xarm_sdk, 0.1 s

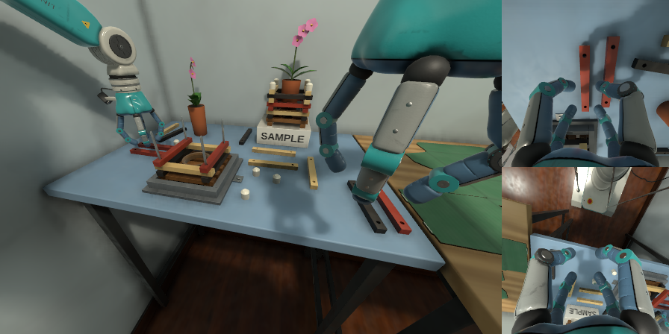R 301 -58 164, 1 0 -100, 50 86 1, 44, tips 0 -28 123, 28 0 123, 0 29 123, -28 0 123. L 535 409 52, 0 -1 -100, 73 68 0, 44, tips 0 29 123, 28 0 123, 0 -28 123, -28 0 123. Base. Head 12 33. Camera 164 20 246, 82 18 -54, 22 -98 0
right.set_servo_cartesian([300.8, -58.5, 164.2, 179.5, 0.3, 149.7])
right.set_gripper_position(293)
right.move_thumb(0.0, -28.3, 123.3)
right.move_index(28.2, 0.0, 122.7)
right.move_middle(0.0, 28.6, 123.1)
right.move_ring(-28.3, 0.0, 123.0)
left.set_servo_cartesian([534.8, 408.8, 52.5, -179.7, 0.2, 133.0])
left.set_gripper_position(294)
left.move_thumb(0.0, 28.8, 123.0)
left.move_index(28.3, 0.0, 122.8)
left.move_middle(0.0, -28.3, 123.1)
left.move_ring(-28.3, 0.0, 123.2)
base.move(0.0, 0.0, 0.0)
head.move(12.5, 32.9)

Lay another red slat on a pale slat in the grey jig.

right.set_servo_cartesian([300.7, -58.8, 164.1, 179.5, 0.3, 149.7])
right.set_gripper_position(294)
right.move_index(28.8, 0.0, 122.7)
right.move_middle(0.0, 28.9, 123.2)
right.move_ring(-28.6, 0.0, 123.1)
left.set_servo_cartesian([535.5, 408.8, 50.4, -179.9, 0.2, 133.5])
left.set_gripper_position(297)
left.move_thumb(0.0, 28.1, 122.6)
left.move_index(28.6, 0.0, 122.4)
left.move_middle(0.0, -27.9, 122.5)
left.move_ring(-27.9, 0.0, 122.6)
head.move(12.4, 32.9)
